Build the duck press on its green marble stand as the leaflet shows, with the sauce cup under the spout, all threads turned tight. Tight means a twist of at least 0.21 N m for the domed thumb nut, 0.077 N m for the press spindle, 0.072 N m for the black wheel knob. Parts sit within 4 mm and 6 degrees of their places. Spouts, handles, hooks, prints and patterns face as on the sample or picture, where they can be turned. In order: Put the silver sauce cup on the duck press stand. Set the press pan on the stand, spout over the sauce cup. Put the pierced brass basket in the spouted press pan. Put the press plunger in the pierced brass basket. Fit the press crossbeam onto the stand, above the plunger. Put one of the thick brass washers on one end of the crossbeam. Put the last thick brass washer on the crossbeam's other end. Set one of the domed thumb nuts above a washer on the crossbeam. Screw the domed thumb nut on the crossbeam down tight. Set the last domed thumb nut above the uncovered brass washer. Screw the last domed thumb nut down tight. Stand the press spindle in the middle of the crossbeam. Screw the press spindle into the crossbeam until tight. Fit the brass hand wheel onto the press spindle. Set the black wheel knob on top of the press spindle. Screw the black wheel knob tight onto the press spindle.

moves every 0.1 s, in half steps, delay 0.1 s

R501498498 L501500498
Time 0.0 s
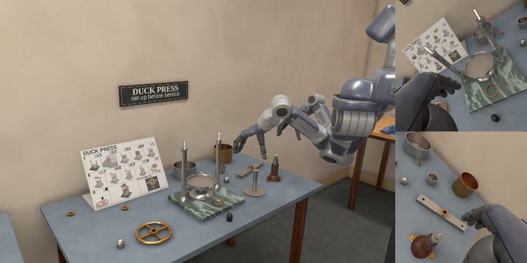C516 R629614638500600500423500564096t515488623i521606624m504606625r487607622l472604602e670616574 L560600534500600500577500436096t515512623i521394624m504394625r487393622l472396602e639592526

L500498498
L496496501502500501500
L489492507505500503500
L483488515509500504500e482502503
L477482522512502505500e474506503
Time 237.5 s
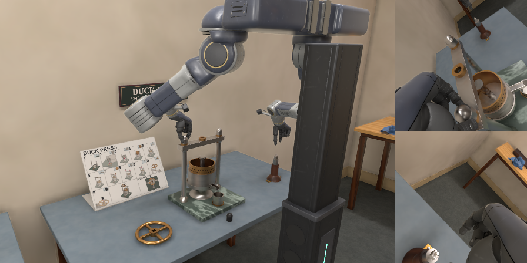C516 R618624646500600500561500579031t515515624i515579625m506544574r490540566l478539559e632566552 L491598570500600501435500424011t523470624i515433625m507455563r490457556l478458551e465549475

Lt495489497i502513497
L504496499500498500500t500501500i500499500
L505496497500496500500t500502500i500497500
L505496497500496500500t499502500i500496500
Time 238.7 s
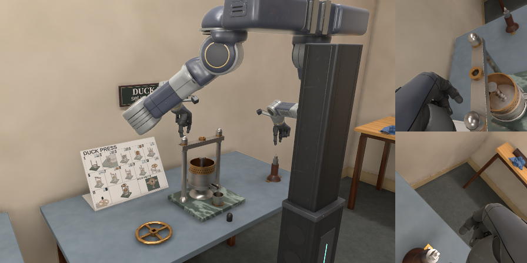C516 R618624646500600500561500579031t515515624i515579625m506544574r490540566l478539559e632566552 L492589571500600500463500407032t515486624i515422625m507457573r490458563l478460557e464549472

L499482496500482500500e498496500
L500494498r500501501l501500501
Lr500501501
hold
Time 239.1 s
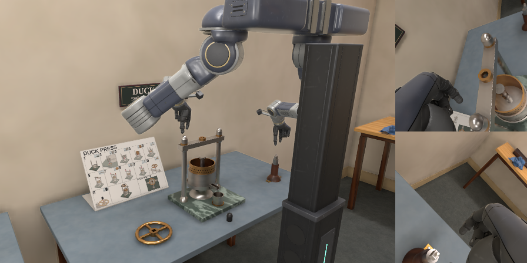C516 R618624646500600500561500579031t515515624i515579625m506544574r490540566l478539559e632566552 L492586571500600500474500403031t515485624i515422625m507456574r490459565l479461559e464548471

Lr500500501
Rt500497501i500504501m500500504
Rt500489502i502513502m499505523
Rt500480500i505518500m498529544
Rt501478498i506521497m498554544
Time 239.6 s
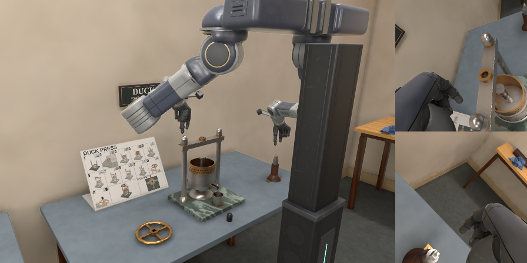C516 R618624646500600500561500579038t514511625i516584627m507543582r490540566l478539559e632566552 L492586571500600500474500403031t515485624i515422625m507456574r490460566l479460559e464548472

Rt501484497i506515497m499551527
Rm503534506
Rm502516500
hold
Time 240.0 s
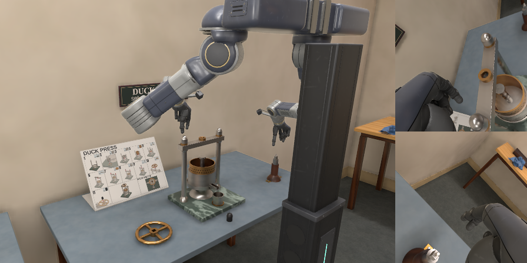C516 R618624646500600500561500579096t515489623i523606624m505598626r490540566l478539559e632566552 L492586571500600500474500403031t515485624i515422625m507456574r490460566l479460559e464548472

hold
R498518500t500510502i500493501m500495500 L499480494500498500500
R497536503t500518502i500485501m500489500 L491464488500496500500
R498538499i500486501m500489500 L468478471500488500500
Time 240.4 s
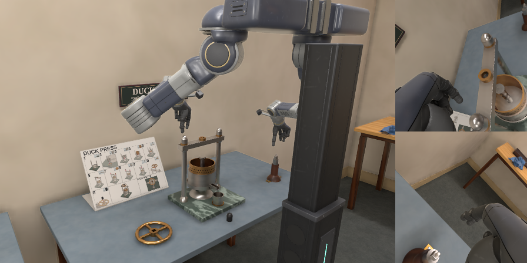C516 R618626647500600500561500579096t516490623i523604625m506605626r490540566l478539559e632566552 L492585570500600500475500403031t515485624i515422625m507456574r490460566l479460559e463548472

R497532497t499512500i500488500m500489500 L444502452500478498500
R499530494t499511500i500488500m500488500 L433524441500474498500e508522428
R499526494t500507500i500489500m500488500 L430538437500472500500e516526426
R499516496t500506500i500496500m500488500 L432548437500472500500e527528427
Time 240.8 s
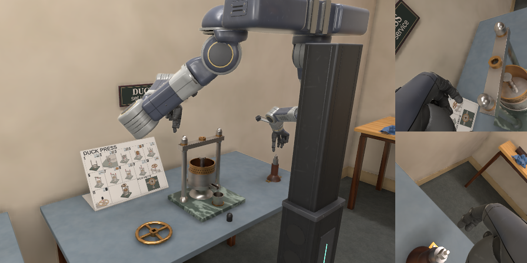C516 R618633647500600499561501579068t515507625i523588626m506592626r490540566l478539559e630567553 L483583563500600500486500401031t515485624i515422625m507456574r490460566l479460559e464550461

Ri500496500m500495500 L433548439500474500500
Rt500503500m500495500 L433548441500474500500
Rt500501500i500498500 L433550441498474500500
Rt501512498i500494499m500492498r500500498l500500499 L431550441498472500500
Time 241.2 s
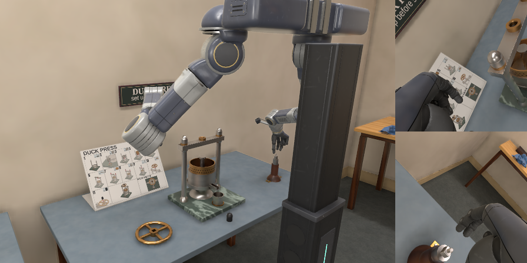C516 R617636647500600500561500579049t515515625i523579626m506579626r490540566l478539559e629566553 L466595548501600501510501400031t515485624i515422625m507456574r490460566l479460559e472557445

Rt500504499i500497499m500498499r499500500l501500500 L434546443500474502500e531514459
Rt500499500i501500500m501501500r500500501 L441542447500478502500
Ri500503501r500500501l500500501 L450534457498480500500
L463524470498486500500
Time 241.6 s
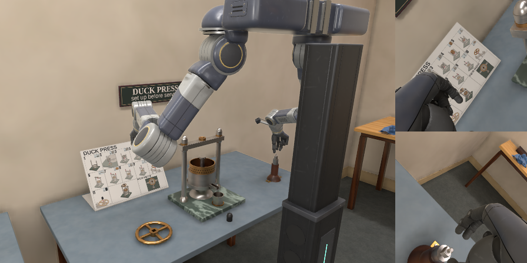C516 R617636647500600500561500579040t515520624i523575625m506575625r490540566l479539559e629567553 L452606536500600501529500404031t515485624i515422625m507456574r490460566l479460559e479560435

Rm500501500 L477514483500492500500
L489508490500496500500
hold
R501498498
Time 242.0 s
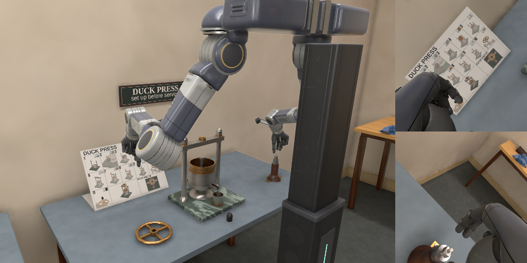C516 R617636647500600500561500579046t515517624i523578626m507577625r490540566l478539560e629567554 L446609531501600500536500407031t515485624i515422625m507456574r490460566l479460559e482561434

hold
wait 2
L500498500
L500498502
L502498500
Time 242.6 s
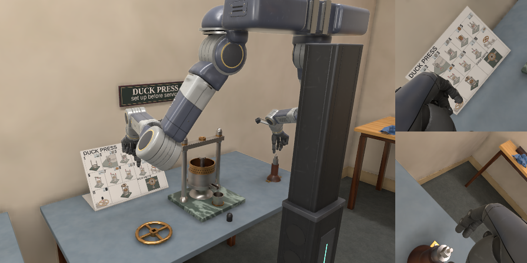C516 R617636647500600500561500579046t515516624i523578626m507577625r490540566l478539560e629567553 L446610531500600500536500407031t515485624i515422625m507456574r490460566l479460559e482561434

hold
hold
hold
R501510498
R502524500500498500500
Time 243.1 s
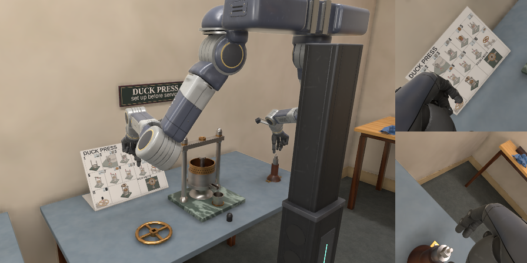C516 R617636647500600500561500579046t515516624i523578626m507577625r490540566l478539560e629567553 L446609532500600500536500407031t515485624i515422625m507456574r490460566l479460559e481561434

R502536500
R502542500
R501542498
R501534498
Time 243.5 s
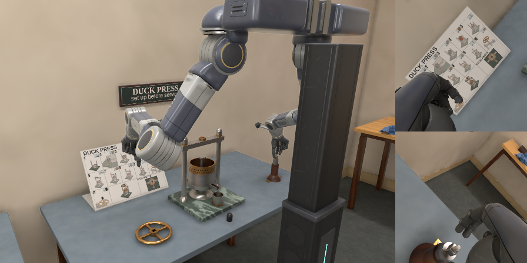C516 R618644647500600499560501580046t515516624i523578626m507577625r490540566l478539560e627567555 L446609532500600500536500407031t515485624i515422625m507456574r490460566l479460559e481561434

R500524498
R500516498
R501508498
hold
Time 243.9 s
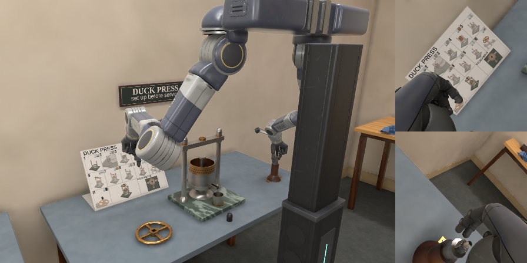C516 R618650647500600499561500580046t515516624i523578626m507577625r490540566l478539560e625566557 L446609532500600500536500407031t515485624i515422625m507456574r490460566l479460559e481561434

hold
R501500498t500505500i500495500m500496500
Rt500512500i500487500m500488500
R500500500t500512500i500487500
Rt500511500i500493499m500489500
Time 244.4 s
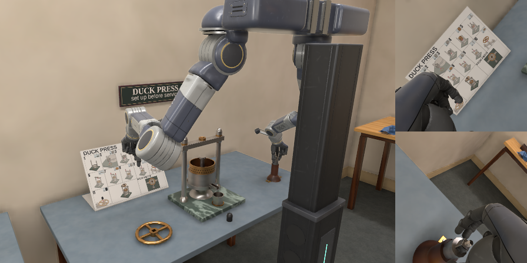C516 R618651647500600500561500580036t515521624i523572626m507573625r490540566l478539560e625566557 L446609532500600500536500407031t515485624i515422625m507456574r490460566l479460559e481561434

Rt500497500i500495499m500495500
Rt501509497i499493498m499496498r500500499l501500499
Rt502521493i499489497m499492496r500500497l501500497
Rt502524492
